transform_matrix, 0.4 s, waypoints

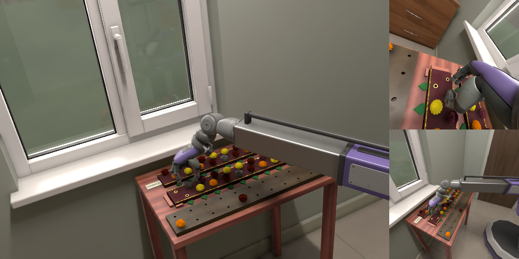R 654 620 60, 0 0 -100, 28 96 0, 39, tips 15 21 122, 24 74 123, 7 75 123, -8 29 69, -17 31 59. Camera -427 711 804, 88 -11 -46, -19 -97 -12
matrix: -0.961 0.277 0.000 0.654 0.277 0.961 0.000 0.620 0.000 0.000 -1.000 0.060; gripper: 0.039; thumb: 0.015 0.021 0.122; index: 0.024 0.074 0.123; middle: 0.007 0.075 0.123; ring: -0.008 0.029 0.069; little: -0.017 0.031 0.059

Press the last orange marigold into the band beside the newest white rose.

matrix: -0.961 0.277 -0.001 0.513 0.277 0.961 -0.001 0.665 0.001 -0.001 -1.000 0.066; gripper: 0.046; thumb: 0.015 0.017 0.121; index: 0.024 0.078 0.122; middle: 0.007 0.078 0.123; ring: -0.008 0.031 0.077; little: -0.018 0.032 0.069
